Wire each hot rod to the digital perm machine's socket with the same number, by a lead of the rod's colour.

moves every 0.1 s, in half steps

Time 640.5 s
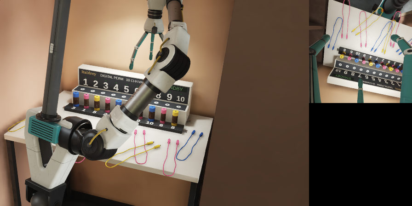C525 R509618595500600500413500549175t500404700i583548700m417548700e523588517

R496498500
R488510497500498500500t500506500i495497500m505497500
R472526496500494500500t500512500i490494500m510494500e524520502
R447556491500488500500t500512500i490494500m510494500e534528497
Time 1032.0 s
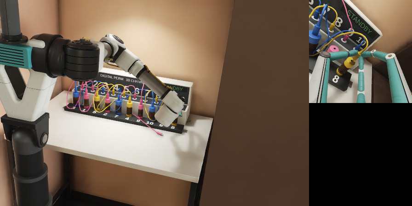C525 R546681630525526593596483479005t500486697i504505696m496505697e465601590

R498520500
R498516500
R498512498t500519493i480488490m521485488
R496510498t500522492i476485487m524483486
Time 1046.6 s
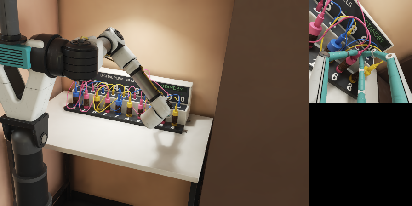C525 R532684635526523594595475480008t500484697i507506698m498506699e464595591

Rt500500499i503502500m500502499
hold
R498494498
R495490492
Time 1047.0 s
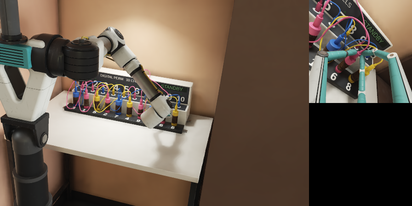C525 R532684635526523594594474480013t500482696i510507698m498508698e464594591

R492486479i501501500m499501500
R487478461e506488501
R479472440498498498500t500497500i504502500m496502500
R459462418493490487500t500488502i511505501m485506501
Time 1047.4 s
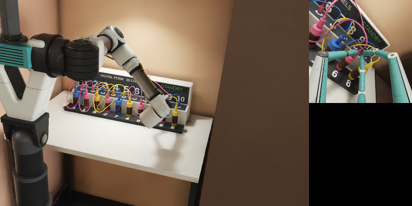C525 R531681629526523594594474480015t500483696i511509698m496509698e464592592

R432454402484478473500t500481503i516508502m477509502e457504504
R398452401472460449500t500478502i518509501m476509501e437504505
R373452409462442430500t500482501i516508500m481508500e441480505
R360454420461428418500t500490501i510505500m489505500e455460504
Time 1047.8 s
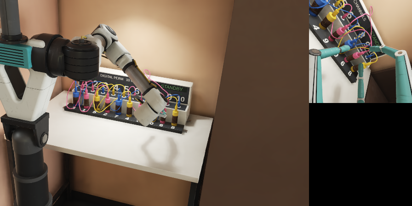C525 R516674614515532594587451503065t500458699i532519699m469519699e454591592

R356454425465420415500t500498500e468442503
R356456427471414415500t500502500e474436500
R360458430477412420500t500503500m499500500
R381464442485422437500e478440496
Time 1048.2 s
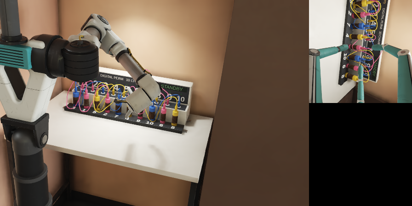C525 R494669602495546589550424542073t500456699i536521699m464522699e447582592

R409474456490440453500e497444494
R448482475496464474500e524444496
hold
hold
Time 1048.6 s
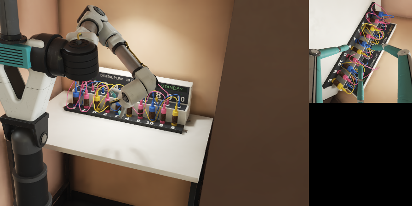C525 R478665595480555581511419557072t500457699i536521699m464521699e445574592

hold
hold
hold
hold
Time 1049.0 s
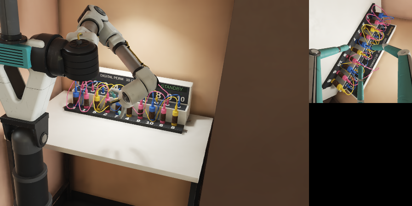C525 R478665595479555581511419558072t500457699i536521699m464521699e446574592

hold
hold
hold
hold
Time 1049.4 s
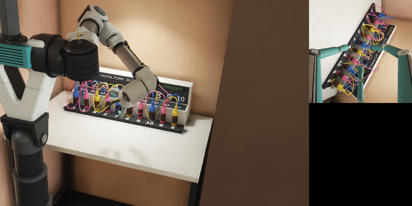C525 R478665595479555581511419558072t500457699i536521699m464521699e446574592

done
